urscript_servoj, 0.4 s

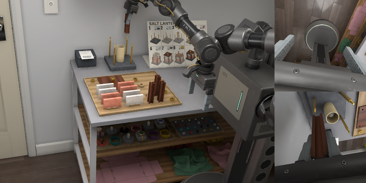R joints -31 127 -32 30 -47 84 -106, 353 -845 273, 26 1 -97, -1 100 1, 25. L joints 161 15 -122 117 -45 56 -165, 370 112 307, 0 0 -100, 0 -100 0, 110. Torso joints 570. Base. Camera 1001 1039 982, -32 -79 -52, -94 33 8
servoj([-0.5404, 2.2203, -0.5607, 0.5176, -0.8128, 1.4616, -1.8429]) # right
rq_move(196) # right
servoj([2.8174, 0.2540, -2.1370, 2.0419, -0.7917, 0.9811, -2.8714]) # left
rq_move(0) # left
set_torso([0.570])
set_base([0.000, 0.000, 0.0000])

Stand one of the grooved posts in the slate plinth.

servoj([-0.5465, 2.1996, -0.5406, 0.5113, -0.8403, 1.4276, -1.8537]) # right
rq_move(219) # right
servoj([2.8184, 0.2537, -2.1373, 2.0411, -0.7923, 0.9826, -2.8722]) # left
set_base([0.000, 0.000, 0.0001])
